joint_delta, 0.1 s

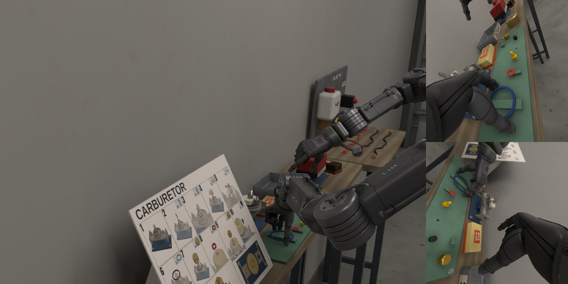R joints 84 64 -109 123 27 -34 28, 505 -181 134, 44 -13 -89, 53 84 14, 51, tips 13 -4 105, 12 83 105, 5 36 62, -9 34 55, -18 33 50. L joints 46 35 -72 98 51 -48 5, 487 35 14, 1 -2 -100, -57 82 -2, 76, tips 12 5 104, 20 -83 106, 5 -84 106, -8 -34 56, -17 -33 50. Torso joints 856. Base. Camera 95 1419 661, 39 -88 -27, -91 -42 5

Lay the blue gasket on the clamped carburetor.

R500500500500500500500501t500500500i500500501m500500500r500500500l501500500 L500500500500500500500493t500495500i500503500m500504500l500500500 B500500500
